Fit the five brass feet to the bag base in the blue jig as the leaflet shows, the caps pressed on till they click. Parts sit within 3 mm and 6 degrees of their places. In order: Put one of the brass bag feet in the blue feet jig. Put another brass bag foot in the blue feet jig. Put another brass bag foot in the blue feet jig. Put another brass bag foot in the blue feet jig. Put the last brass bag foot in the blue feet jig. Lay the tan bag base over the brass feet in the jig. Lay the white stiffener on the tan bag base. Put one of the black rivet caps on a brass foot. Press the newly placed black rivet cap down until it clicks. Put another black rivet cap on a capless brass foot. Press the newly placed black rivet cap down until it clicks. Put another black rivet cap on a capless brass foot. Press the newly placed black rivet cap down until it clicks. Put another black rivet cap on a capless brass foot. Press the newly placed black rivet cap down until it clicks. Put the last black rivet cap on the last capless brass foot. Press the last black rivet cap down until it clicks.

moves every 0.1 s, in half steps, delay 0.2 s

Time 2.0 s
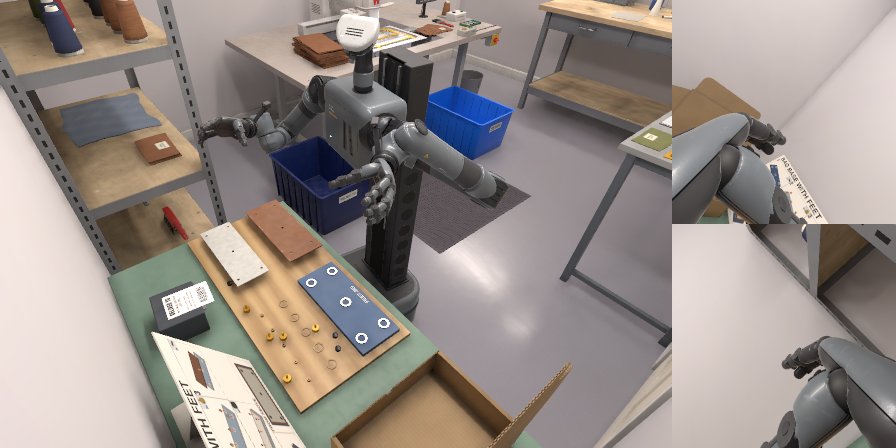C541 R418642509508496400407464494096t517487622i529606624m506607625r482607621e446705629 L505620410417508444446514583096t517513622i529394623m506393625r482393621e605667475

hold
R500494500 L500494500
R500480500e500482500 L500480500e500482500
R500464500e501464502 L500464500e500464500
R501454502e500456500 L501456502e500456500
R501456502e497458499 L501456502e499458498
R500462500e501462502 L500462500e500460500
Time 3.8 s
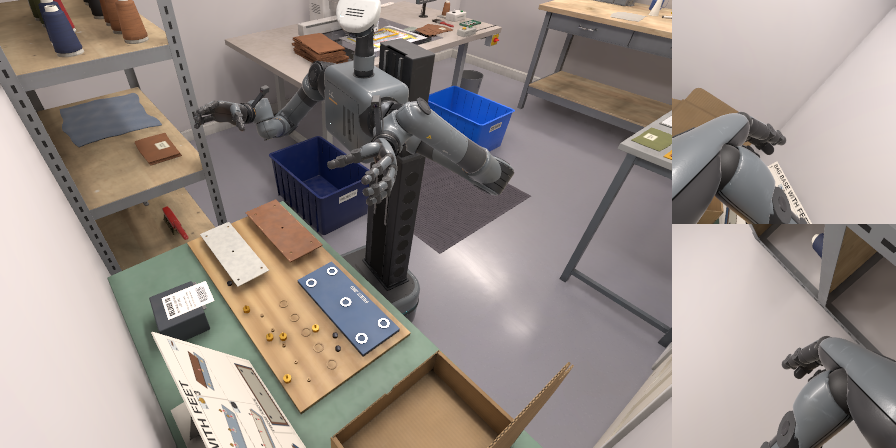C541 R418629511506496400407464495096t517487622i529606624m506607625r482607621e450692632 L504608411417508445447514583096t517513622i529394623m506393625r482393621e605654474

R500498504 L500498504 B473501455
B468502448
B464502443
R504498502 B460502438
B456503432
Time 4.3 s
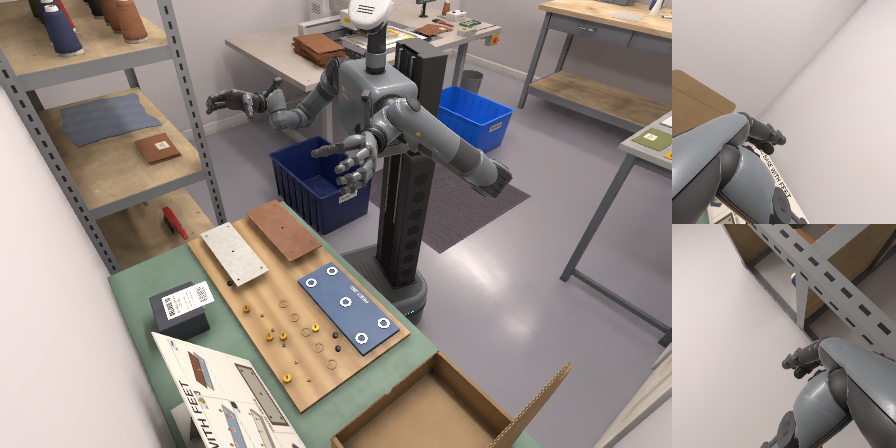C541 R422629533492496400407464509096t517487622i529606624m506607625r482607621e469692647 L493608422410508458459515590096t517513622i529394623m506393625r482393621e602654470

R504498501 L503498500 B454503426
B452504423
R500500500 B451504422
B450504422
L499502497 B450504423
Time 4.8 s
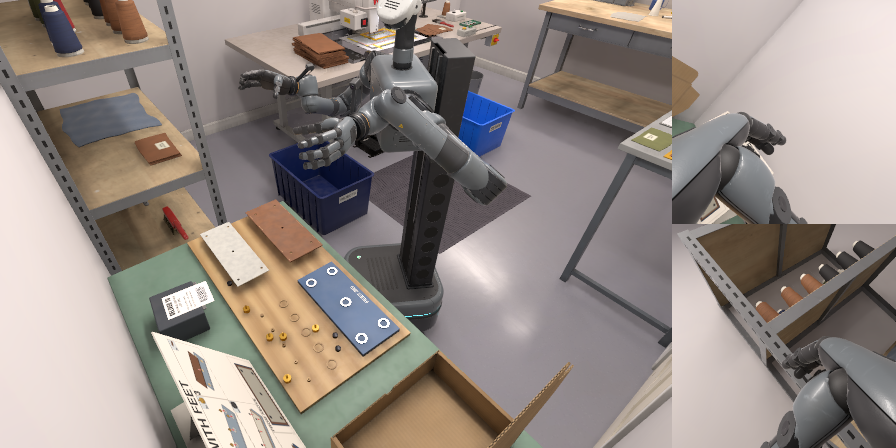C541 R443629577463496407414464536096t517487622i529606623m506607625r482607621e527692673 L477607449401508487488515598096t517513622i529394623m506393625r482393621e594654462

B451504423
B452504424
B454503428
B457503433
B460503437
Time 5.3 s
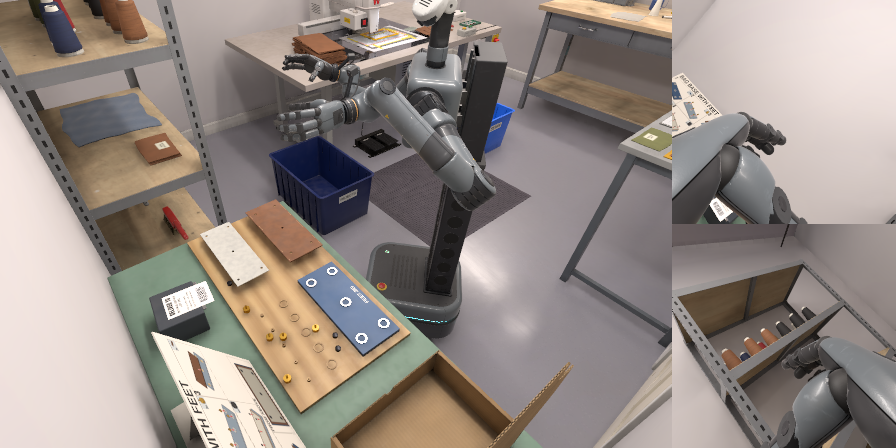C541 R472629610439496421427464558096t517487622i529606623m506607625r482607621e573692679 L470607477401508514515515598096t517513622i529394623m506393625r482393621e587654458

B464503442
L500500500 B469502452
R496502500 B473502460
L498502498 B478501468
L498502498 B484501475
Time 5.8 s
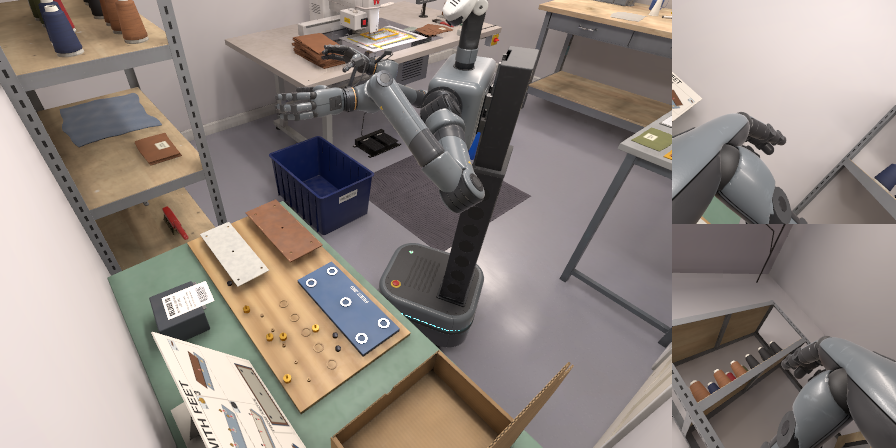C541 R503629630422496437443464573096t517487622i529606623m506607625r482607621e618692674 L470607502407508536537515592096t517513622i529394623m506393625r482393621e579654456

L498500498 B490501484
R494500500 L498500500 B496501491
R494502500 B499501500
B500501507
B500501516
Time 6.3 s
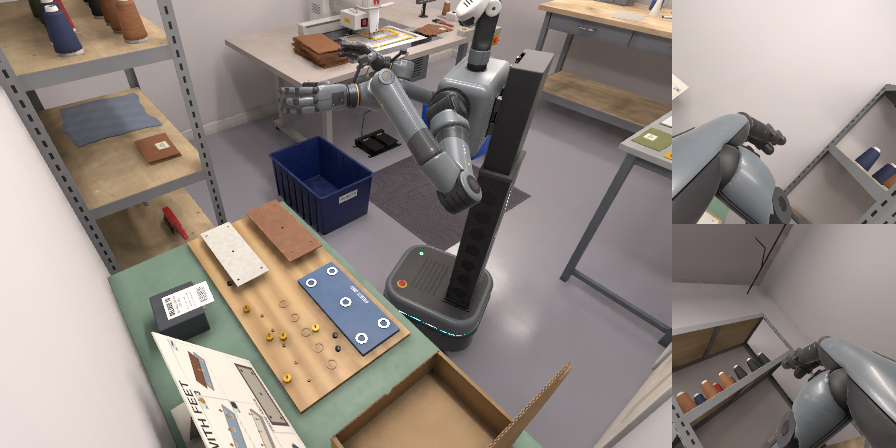C541 R515629635418496443449463578096t517487622i529606623m506607625r482607621e632692670 L472607509410508544544514588096t517513622i529394623m506393625r482393621e577654455

B501501525
L502500496 B500501533
R498500498 B500501540
L500500498 B500501548
B500501554
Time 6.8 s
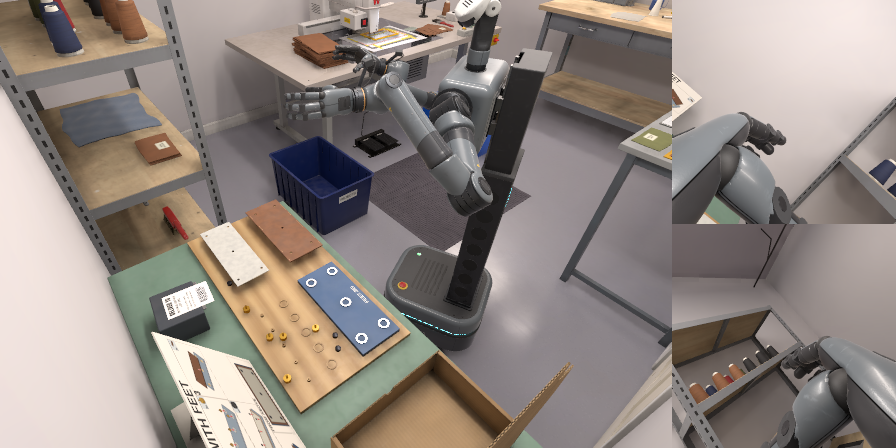C541 R509629625423496436442464573096t517487622i529606623m506607625r482607621e621692670 L477608496407508536536514592096t517513622i529394623m506393625r482393621e589654451

B500501559
B500501565
R500500498 L500500498 B499501570
B499501573
B499501576
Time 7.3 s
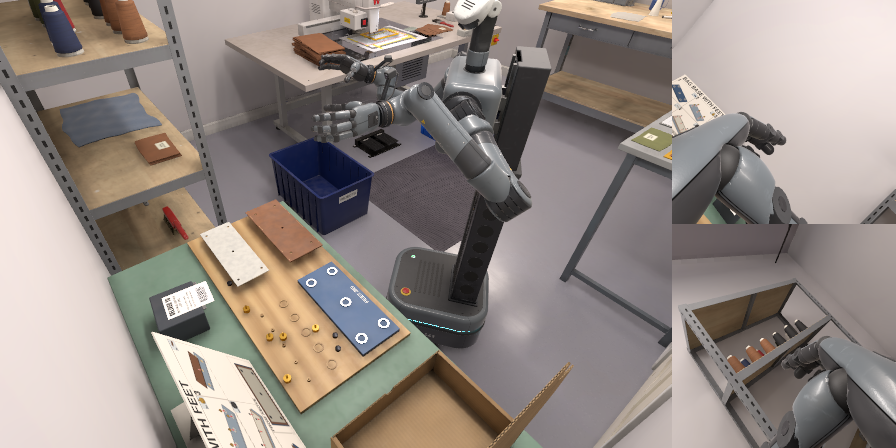C541 R499629601437496423429464560096t517487622i529606623m506607625r482607621e602692668 L494607469402508517518514597096t517513622i529394623m506393625r482393621e610655447

B499501580
L502500501 B499501582
B500501583
B500501582
B499501582
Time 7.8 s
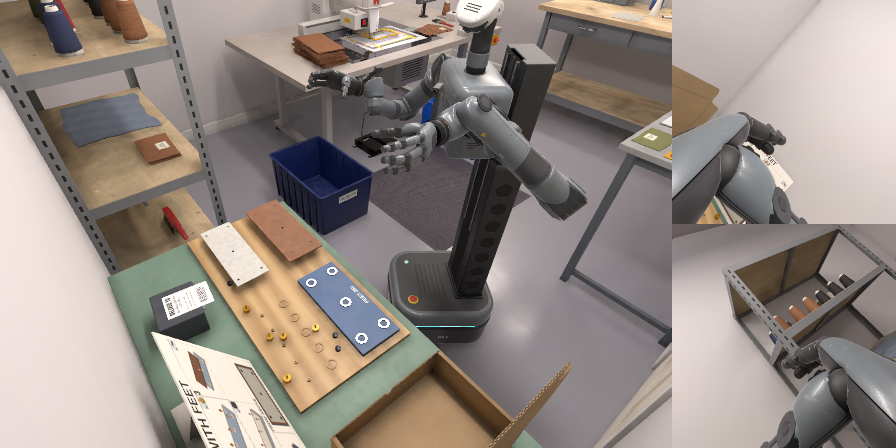C541 R494629564462496407414464536096t517487622i529606623m506607625r482607621e573692658 L528608435401508487489514598096t517513622i529394623m506393625r482393621e645655449

B498501581
B499501579
L501498501 B499501577
B499501572
B499501567
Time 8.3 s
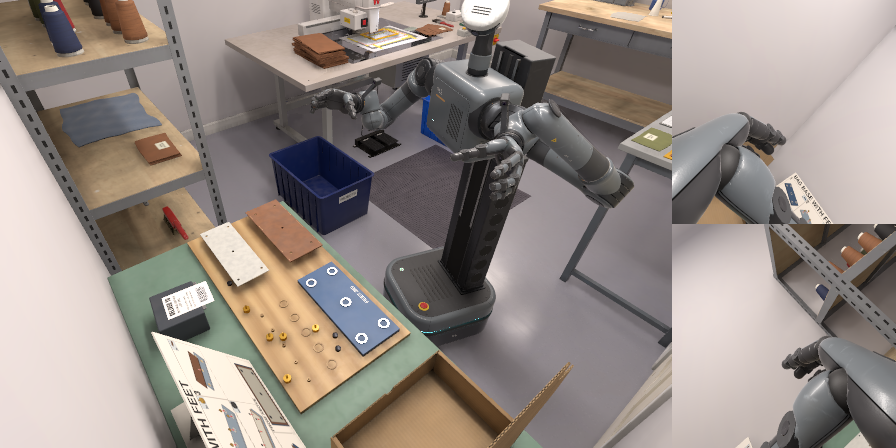C541 R502629521495496400407463506096t517487622i529606623m506607625r482607621e543692634 L576608411411508455456514589096t517513622i529394623m506393625r482393621e685655466

B499501562
B499502558
B499502551
R498500501 L498500501 B498502543
B498502536
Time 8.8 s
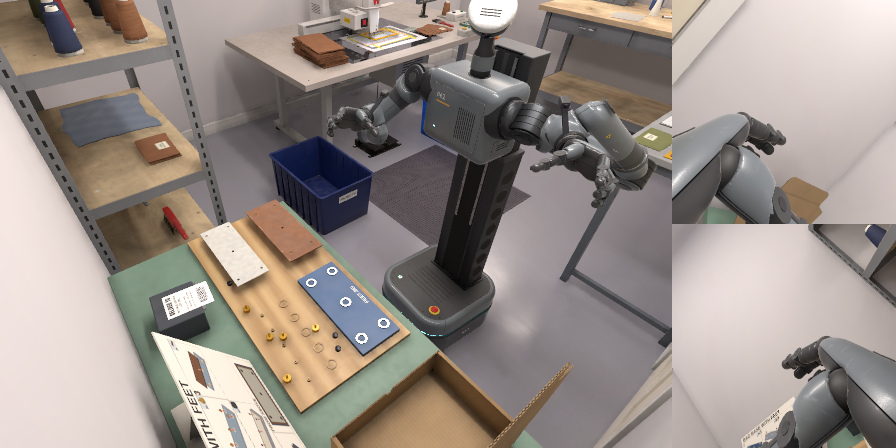C541 R516629493520496402408464483096t517487622i529606623m506607625r482607621e529692613 L615607405425508435436514576096t517513622i529394623m506393625r482393621e707655483

B499502531
L498498501 B500502523
R498500501 L497500499 B500502514
L496500499
B505502500
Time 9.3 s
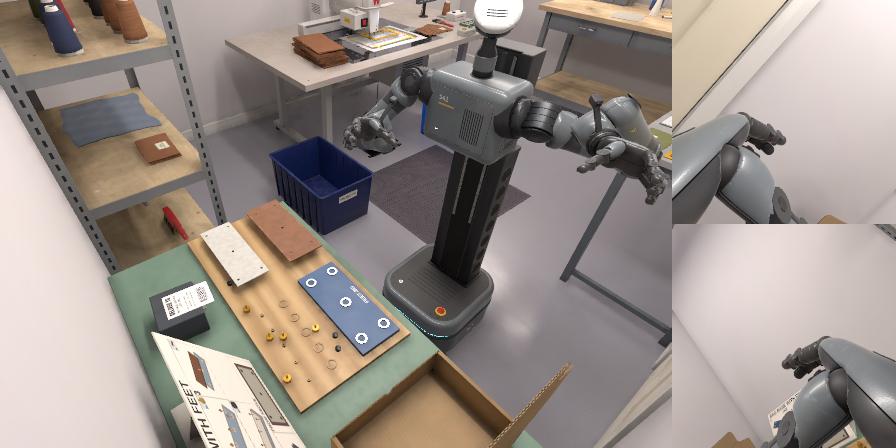C541 R525629481531496405411464472096t517487622i529606623m506607625r482607621e524692604 L634607405433508426428514568096t517513622i529394623m506393625r482393621e715655492

B516502499
B530502496
R494504491 B543501489
B552500485
B558499487
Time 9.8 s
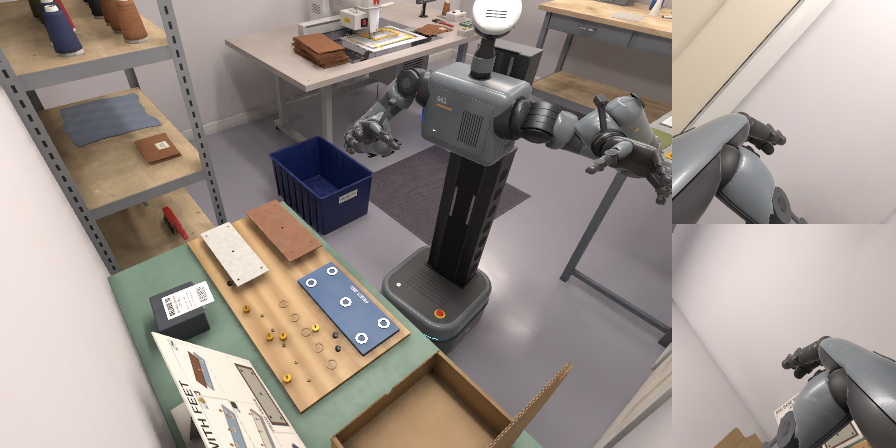C541 R524628475534496406412463470096t517487622i529606623m506607625r482607621e518692596 L634607402435507424426514565096t517513622i529394623m506393625r482393621e712654489

B560499489
B558499491
B553499492
B546498493
B535498493
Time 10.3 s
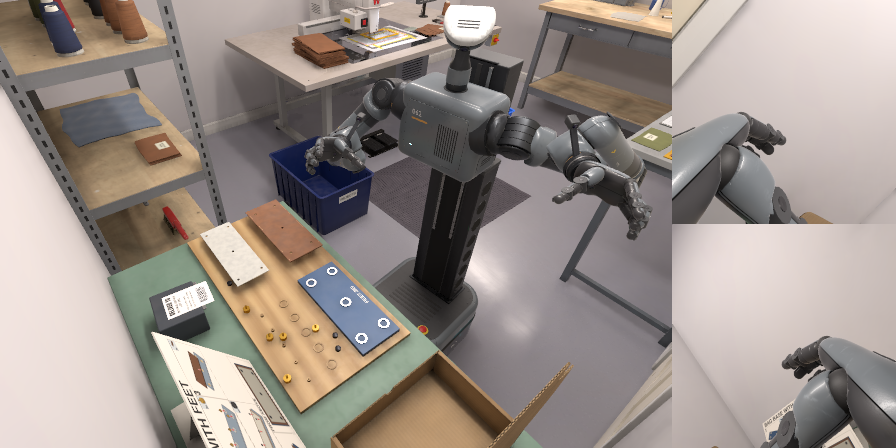C541 R498629454533496406411464471096t517487622i529606623m506607625r482607621e496692577 L608608379434508425427515566096t517513622i529394623m506393625r482393621e688654467

L504498505 B522498496
hold
hold
hold
hold
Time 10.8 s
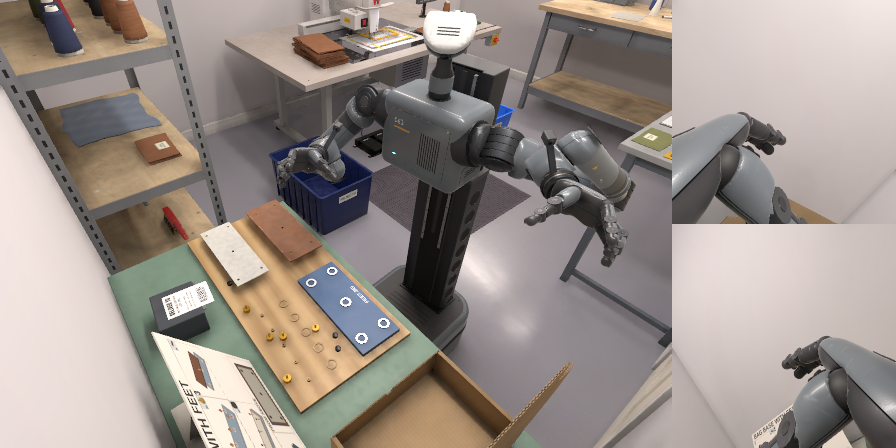C541 R484630444531496405411464472096t517487622i529606623m506607625r482607621e485692567 L592608368433508426428515568096t517513622i529394623m506393625r482393621e675654454

hold
hold
hold
hold
hold
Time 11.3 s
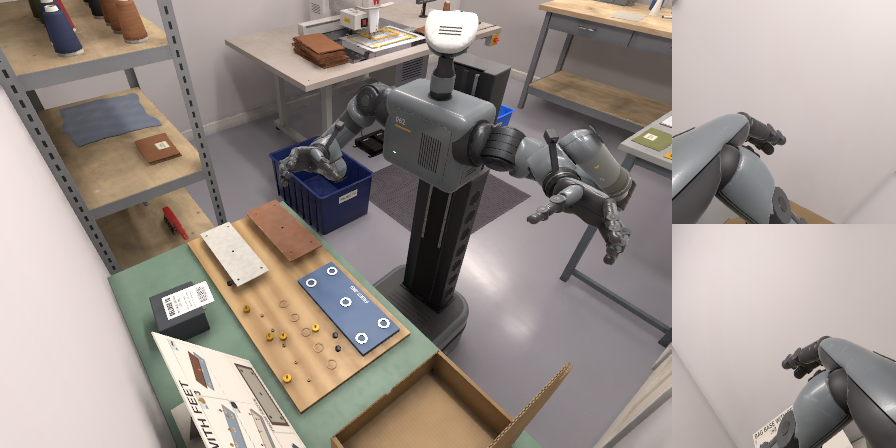C541 R485629444531496405411464472096t517487622i529606623m506607625r482607621e485692567 L594608368433508426427515567096t517513622i529394623m506393625r482393621e675654455

hold
B500500500 E497500
E479497
E449494
E418490
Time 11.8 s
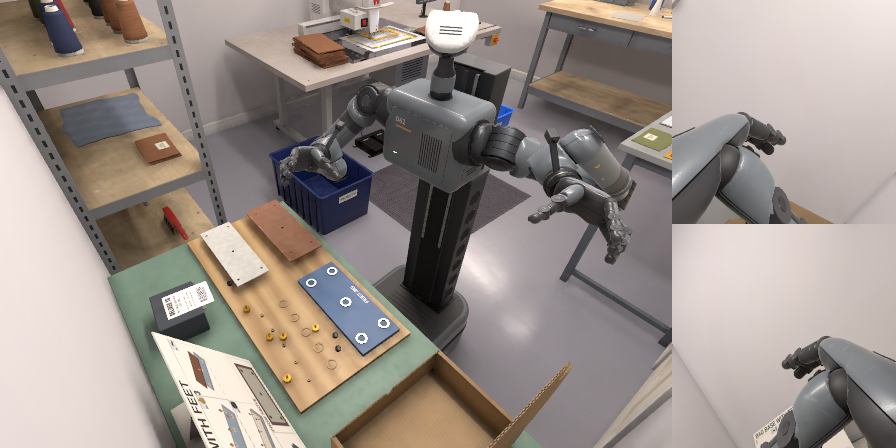C541 R486629444531496405411464472096t517487622i529606623m506607625r482607621e485692567 L594608368433508426427514567096t517513622i529394623m506393625r482393621e675654455

E399488
E398487
E419490
hold
hold
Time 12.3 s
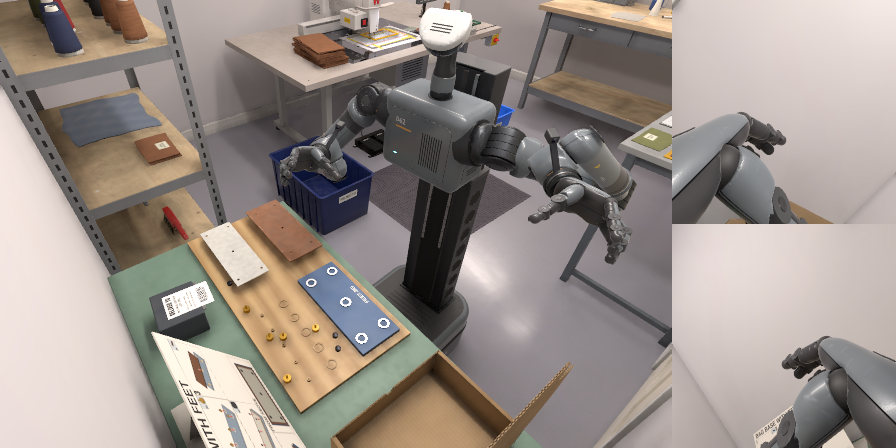C541 R486629444532496405411464472096t517487622i529606623m506607625r482607621e485692567 L594608369433508426427514567096t517513622i529394623m506393625r482393621e675654455

hold
hold
hold
hold
hold
hold
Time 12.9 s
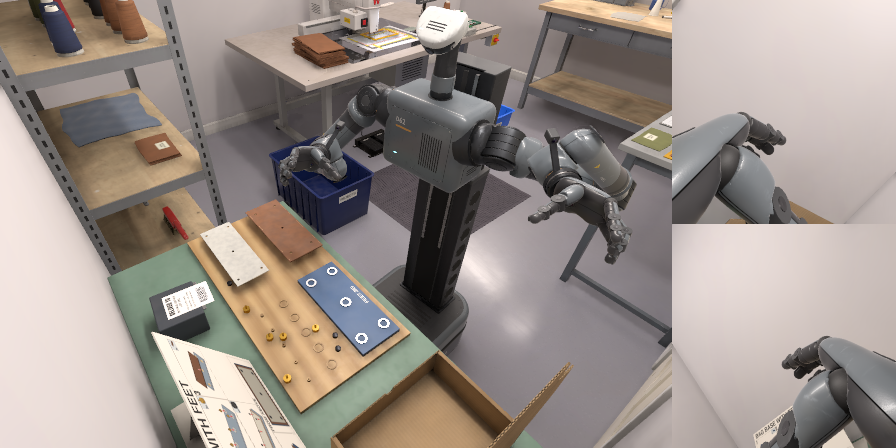C541 R486629444531496405411464472096t517487622i529606623m506607625r482607621e485692567 L594608369433508426427514567096t517513622i529394623m506393625r482393621e675654455

Lm500510501r500504501
Lm500534493r502523500
Li500501500m500554472r505557482
Lm500547458r504558456
Lm500525464r502536452
hold
Lm500502493
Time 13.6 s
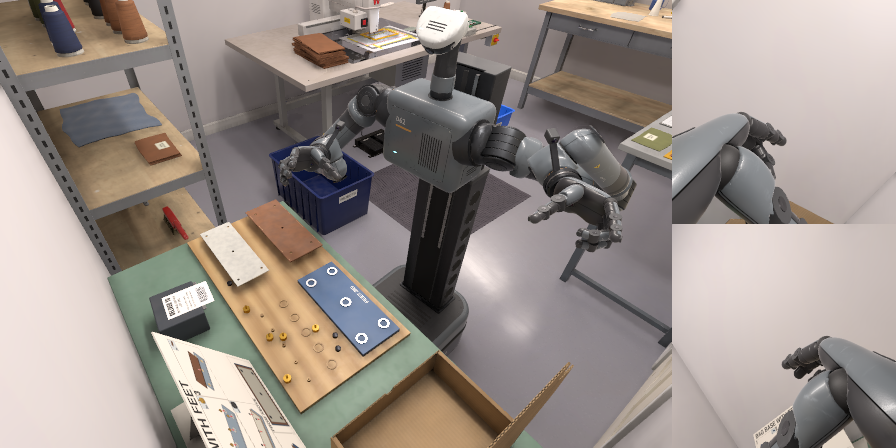C541 R486629444531496405411464472096t517487622i529606623m506607625r482607621e485692567 L594608369433508426427514567074t517513622i529395624m506448597r487451601e675654455

Lm500500495r500500494
Lt500496501i499509501m500500496
L496502502t500491502i499514502
L496504502t500490501i499515501r500500499
L497504500t500488500i499513500
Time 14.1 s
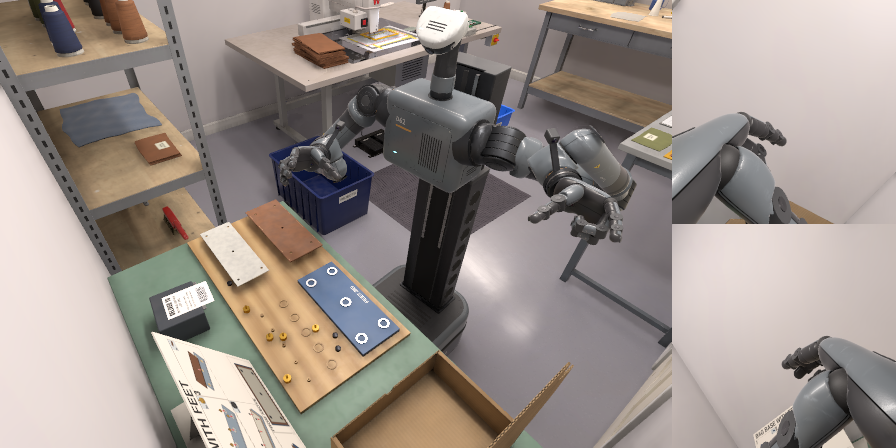C541 R486629444531496405411464472096t517487622i529606623m506607625r482607621e485692567 L594608369433508426427514567068t517512622i529398624m506456576r487460568e675654455

Lt500488500i499511500
Lt500488500i499511500
Lt500487500i499512500
Lt500488500i499510500
Lt500490500
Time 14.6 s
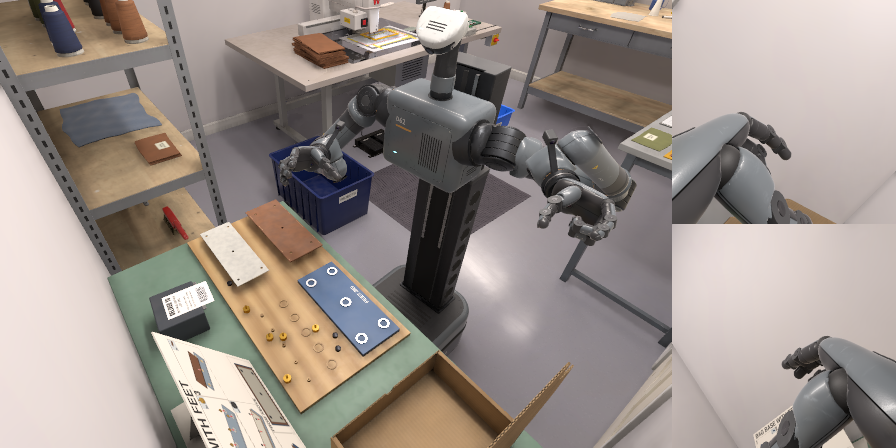C541 R486629444531496405411464472096t517487622i529606623m506607625r482607621e485692567 L594608369433508426427515567039t517493624i527420625m506456575r487460567e675654455

Lt500492500
L496500502502502501500t500498500i499507499r500500499
L487504502502506507500t500502500i500501500
L472510505505514515500t500501500
L455514506510524525500t500497500i500497500
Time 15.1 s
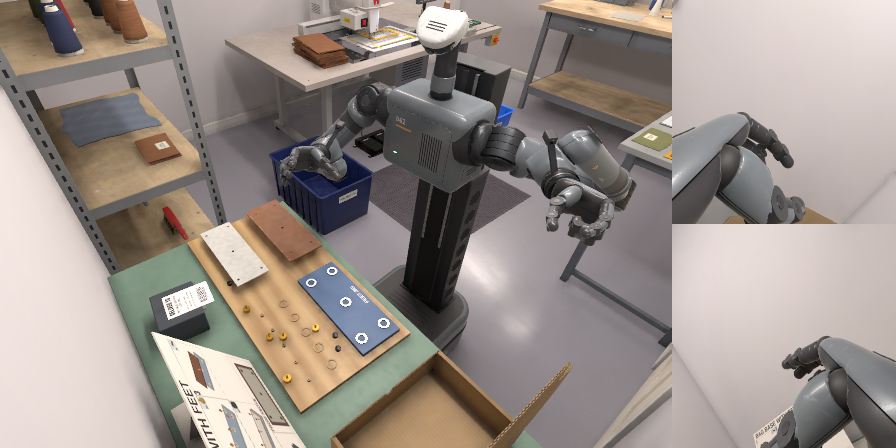C541 R486629444531496405411464472096t517487622i529606623m506607625r482607621e485692567 L593608369433508426428514568019t517479624i525431625m506456575r487460567e675654455

L440516511515532534500e491512486
L428516519520538544500e489514485
L417514528528544553500e484522478
L409508540534552564500e480526477
L404498549542558574500e475528473
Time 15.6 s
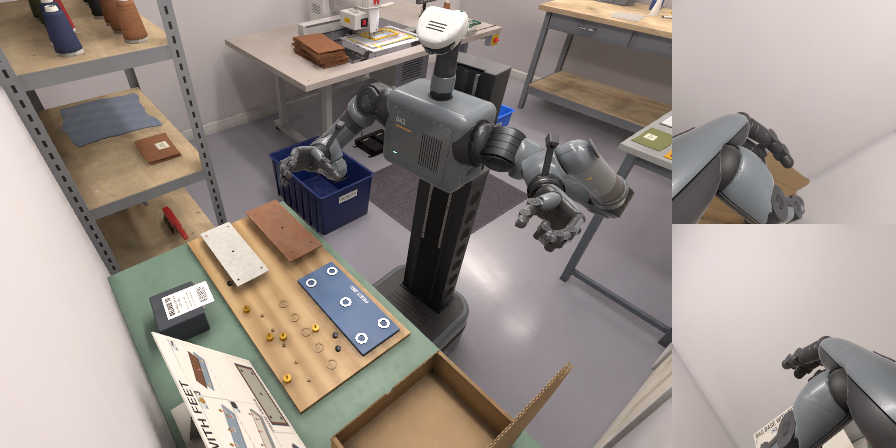C541 R486629444531496405411464472096t517487622i529606623m506607625r482607621e485692567 L579612372417495445446487583018t517478624i526430625m506456575r487460566e673658452

L409484556552560580500e474530469
L416472560564564588500e468530467
L426460558573568593500e466530465
L438450552583570596500e459530462
L453446539594570596500e455530461
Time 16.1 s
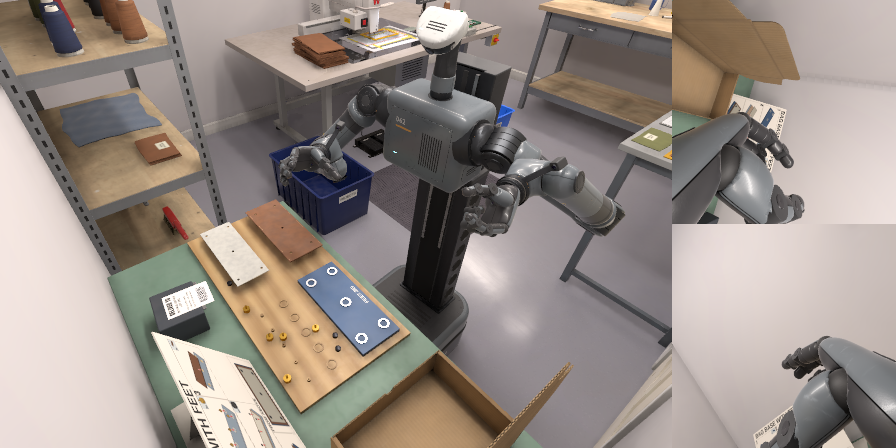C541 R486629444531496405411464472096t517487622i529606623m506607625r482607621e485692567 L555608387417448478521435573018t517477624i526430625m506456575r487460566e666666443

L463448521606572595500e449526458
L469456499614572591500e445524457
L467470477621572587500e440524456
L459488459625570582500e435522456
L447514446628566575500
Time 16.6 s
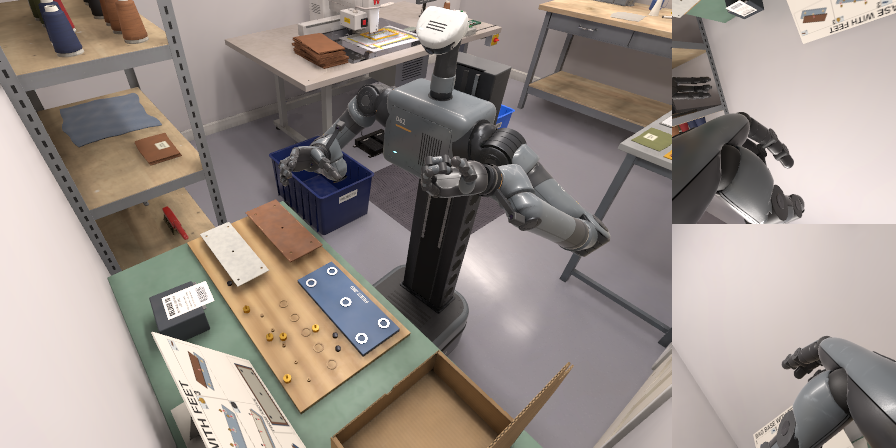C541 R486629444531496405411464472096t517487622i529606623m506607625r482607621e485692567 L544593394462423449592471474018t517477624i526430625m506456575r487460566e653672432

L433540439634562566500
L418566442634554559500e438504462
L406590450632544549500e442494463
L397610463632536541500e441492464
L395626480625524530500e443488469
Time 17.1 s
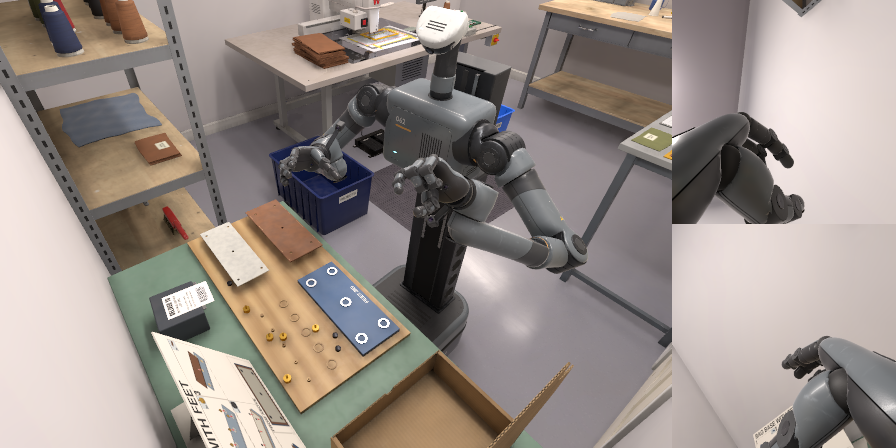C541 R486629444531496405411464472096t517487622i529606623m506607625r482607621e485692567 L527602379450492414548580464018t517477624i526430625m506456575r487460566e636675421

L401640498622514519500e446484471
L412644513613504508500e450480472
L427646526601496500500e453478475
L446640532589488492500e457478479
L462632538578482486500e460478481
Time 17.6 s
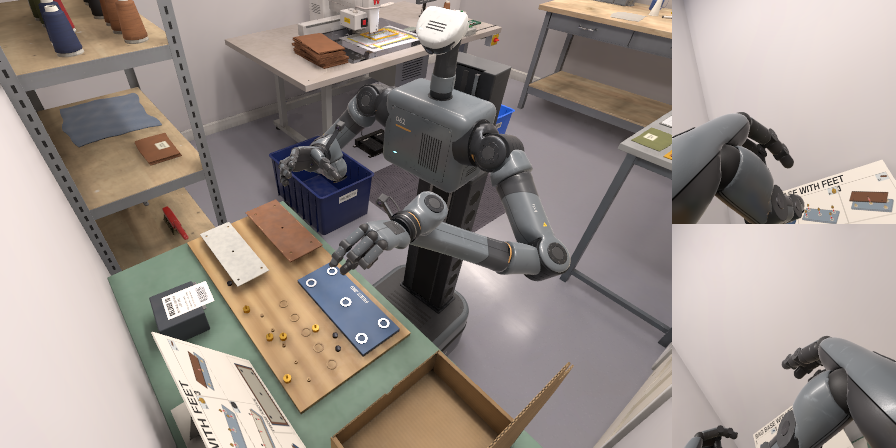C541 R486629444531496405411464472096t517487622i529606623m506607625r482607621e485692567 L499640376430558459526575561018t517477624i526430625m506456575r487460566e620672412

L477620541565478483500e463478484
L491604537552478479500e469480487
L501588533541480480500e474482488
L508572528533482481500e477484490
L510554522524484484500e482486493
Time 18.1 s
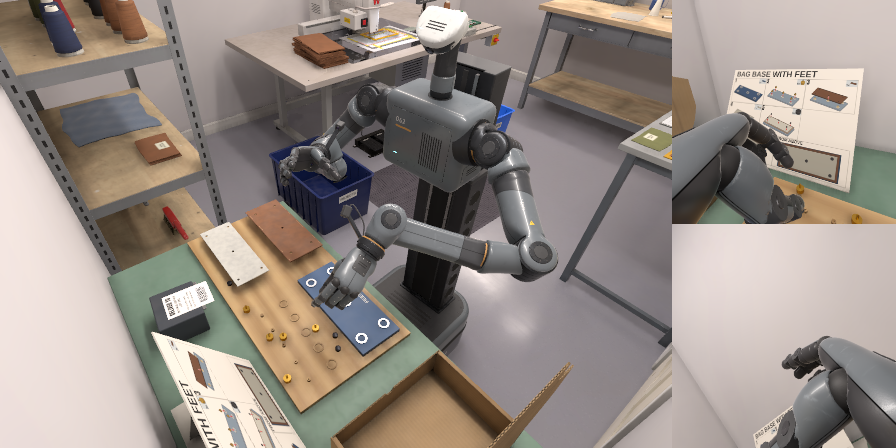C541 R486629444531496405411464472096t517487622i529606623m506607625r482607621e485692567 L490675388442581496516516597018t517477624i526430625m506456575r487460566e610667408

L510538516516488488500e486488495
L506524511511492491500e490494496
L503510505e494496498
L500502500
hold
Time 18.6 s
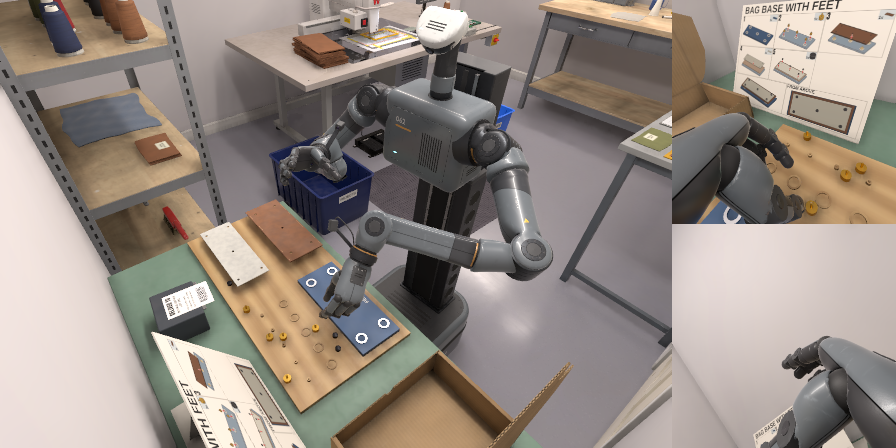C541 R486629444531496405411464472096t517487622i529606623m506607625r482607621e485692567 L493690394453588507503493600018t517477624i526430625m506456575r487460566e606664406

hold
hold
L500516503
L500536506
L499550507
L498554506498498499500
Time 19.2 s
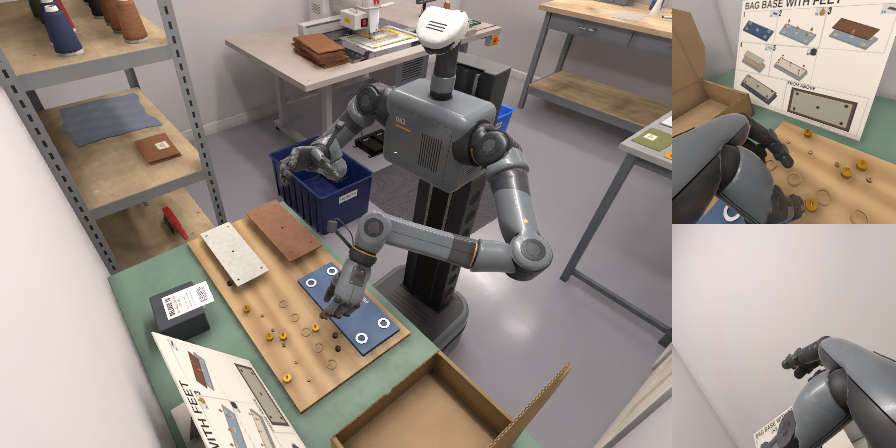C541 R486629444531496405411464472096t517487622i529606623m506607625r482607621e485692567 L493693394453588507503493600018t517477624i526430625m506456575r487460566e606665407

L498548506
L499536507
L500518503
hold
hold
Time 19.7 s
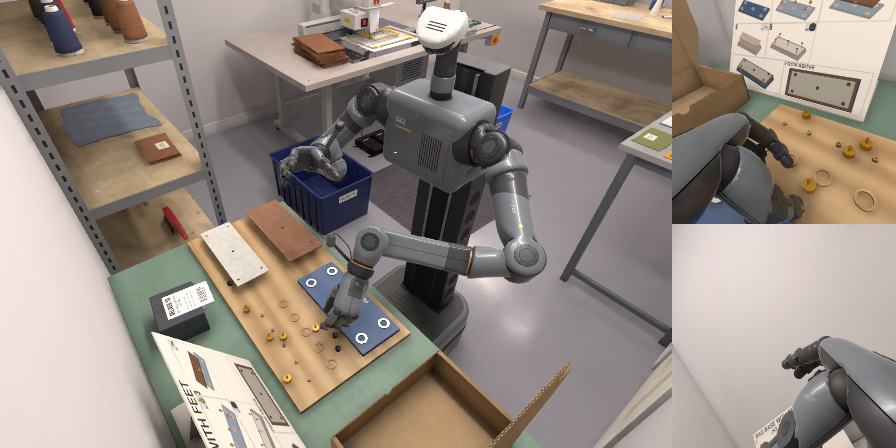C541 R486629444531496405411464472096t517487622i529606623m506607625r482607621e485692567 L493705395454588506502494600018t517477624i526430625m506456575r487460566e606670409

L489512498
L474526496501502498500e477504502
L471530496e476504503
L476526495t500497500i500502500
L487522497t500495500i500504500
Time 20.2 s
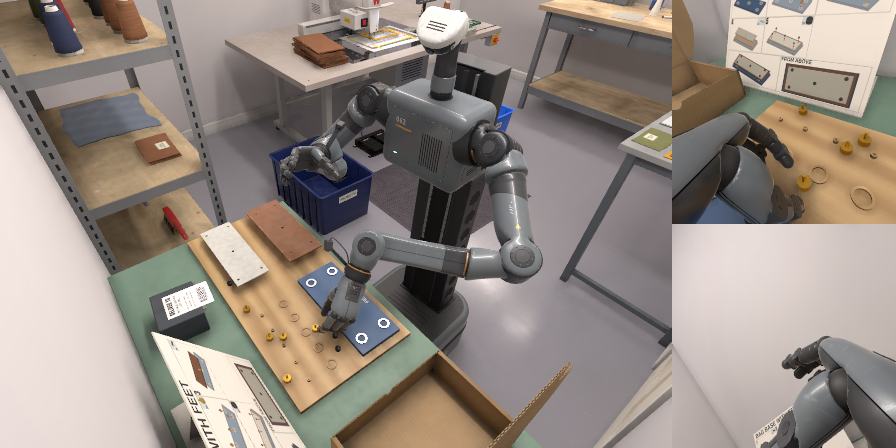C541 R486629444531496405411464472096t517487622i529606623m506607625r482607621e485692567 L490707395454589507503493600018t517477624i526430625m506456575r487460566e603671410

L496514499500500503500t500495500i500504500
L500508500t500496500i500504500
L503504500500500500500t500496500i500504500
Lt500495500i500504500
Lt499495500i499505500
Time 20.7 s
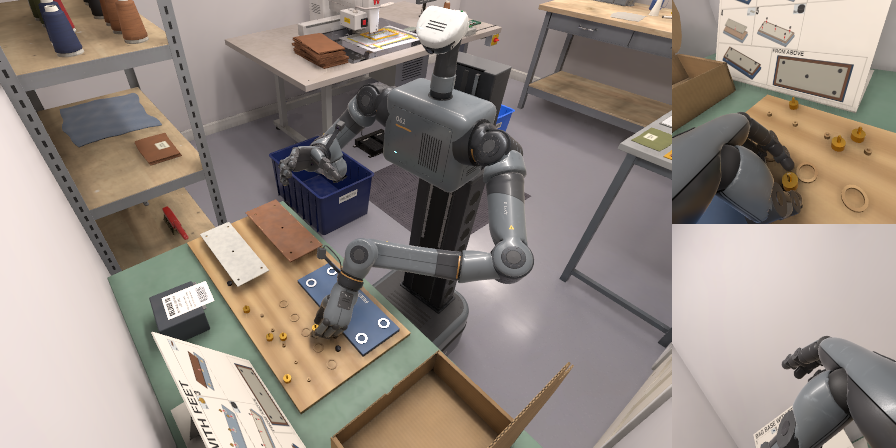C541 R486629444531496405411464472096t517487622i529606623m506607625r482607621e485692567 L486712395453588508503493600010t517473624i525435625m506456575r487460566e601672411

Lt499494499i499505500
Lt499493499i499505500
Lt500495499i500502499
Lt500490497i499506497m500500498r500499499
L501504496t500486496i499510496m500500497r500500497
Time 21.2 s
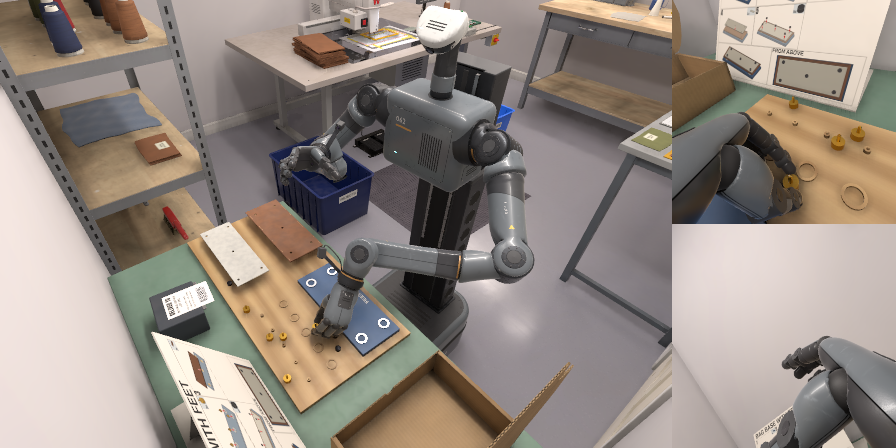C541 R486629444531496405411464472096t517487622i529606623m506607625r482607621e485692567 L486712395453588508503493600006t517471624i525440626m506456575r487460566e601672411

L501498496t500485495i499510496m500500497
L501490496t501486496m500500497r500500497
L501470498t502489497i499509497m500500497r500500497
L503452503t503494499i499506498m500500497r500500497
L520446520t503495499i499505498m500500497r500500497e515480489
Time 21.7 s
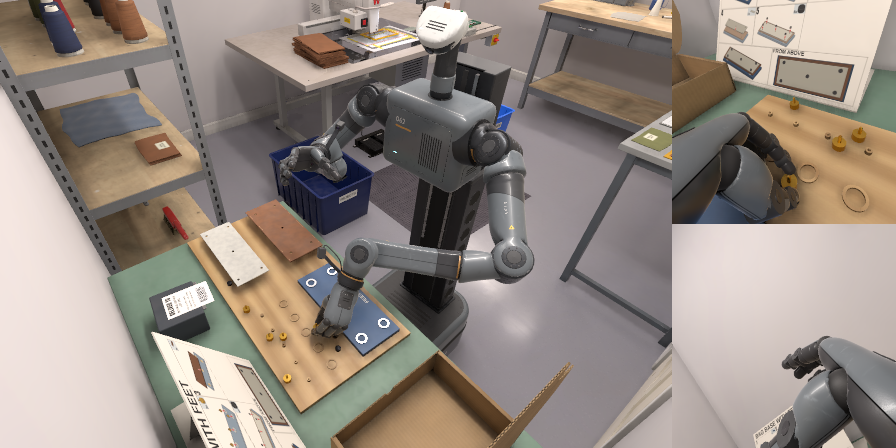C541 R486629444531496405411464472096t517487622i529606623m506607625r482607621e485692567 L487711394454588508503493600003t515468623i525441624m506456571r487460563e601672411

L542450537500498500500t503495499m500500497r500499498e532482491
L566468552500496500500t503494498e549494498
L581488562501496498500t502492498i499507498m500500498r500499499e560500504
L581496565501494498500t502491498i499508498r500499499e560502507
L575500560t502490498i499510497m500499498r500499498e555500510
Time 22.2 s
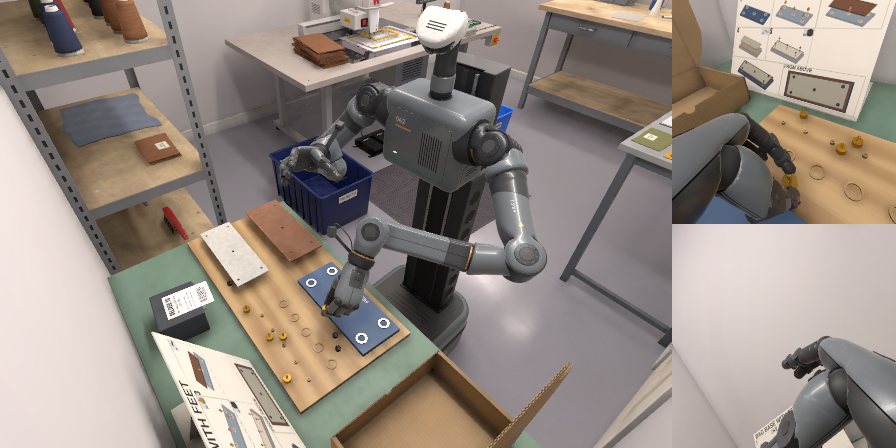C541 R486629444532496405411464472096t517487622i529606623m506607625r482607621e485692567 L498699403453588506501493600004t517469623i525440624m506456566r487459559e611669409

L554512544t502489497i499511496e542502510
L530520526501498498500t502488497i499512496r500499499e523506507
L514516512t502490497i499510496m500500499
L503506503t502493498i499506498
Lt502495499i499505499m500500501r500500501
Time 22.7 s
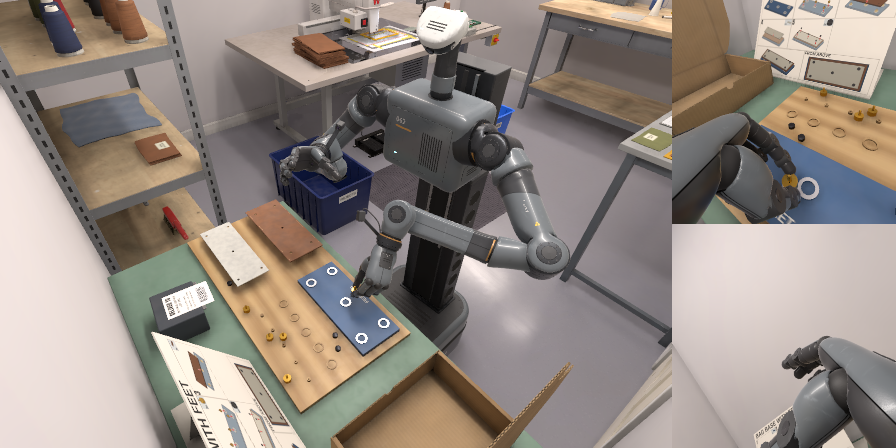C541 R486629444532496405411464472096t517487622i529606623m506607625r482607621e484692567 L512701414453588505498493600004t517468624i525440625m506455564r486458557e620669411

Lr500501501
L497502500i499506498m500501502r500501502
L484512497
L471524493497500500500
L470524492
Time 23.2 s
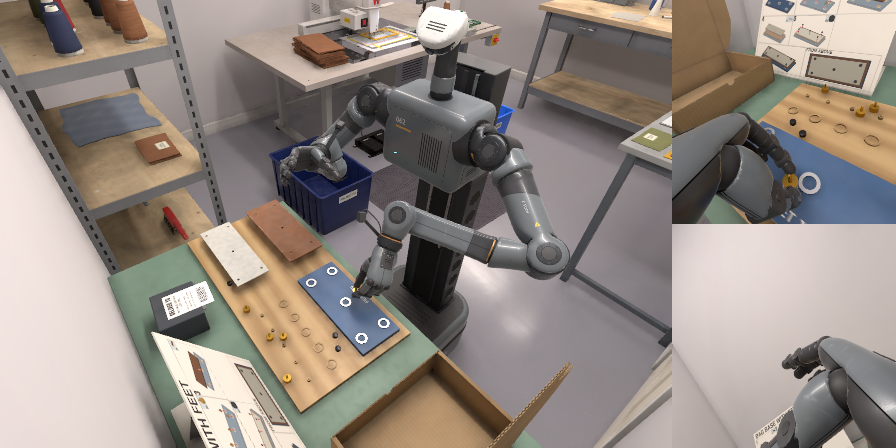C541 R486629444531496405411464472096t517487622i529606623m506607625r482607621e484692567 L512702415453588506498493600005t517469624i525440625m506455565r487458558e620670411

L477520496499498502500
L489516498
L496512499
L500510500
L500510500
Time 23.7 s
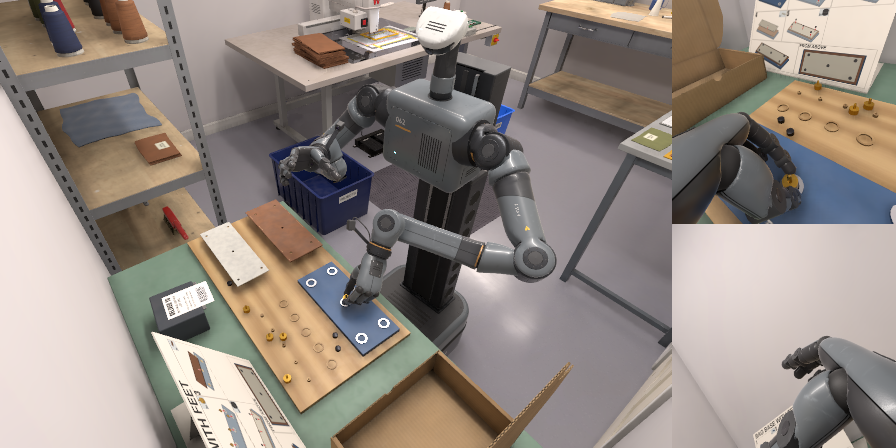C541 R486629444531496405411464472096t517487622i529606623m506607625r482607621e484692567 L506708413453588504497494600005t517469624i525440625m506456566r487458559e615674412

hold
hold
Lt501495499i499505499
Lt500498500i500502500
Lt500501500i500499500
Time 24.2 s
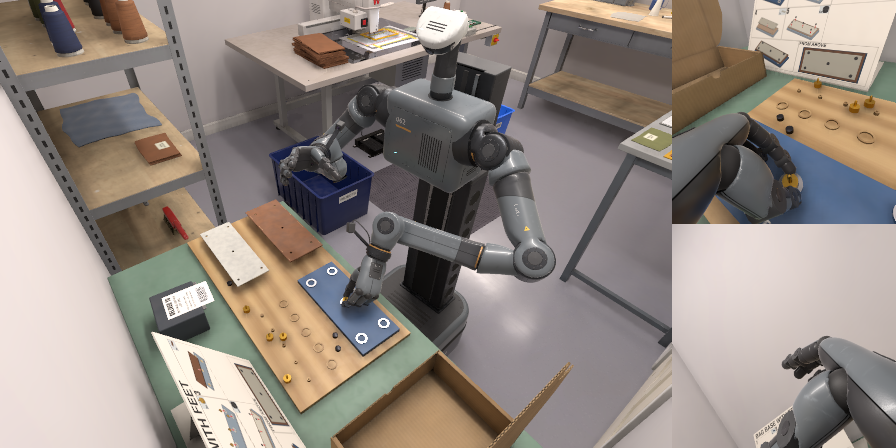C541 R486629444531496405411464472096t517487622i529606623m506607625r482607621e484692567 L506709413453588504497494600005t517469624i525440625m506456566r487458559e615674412

Lt500502500
Lt500503500i500498500
Lt500503500i500498500
Lt499505500i500496500m500500501r500500501
Lt499505500m500500505r500501504
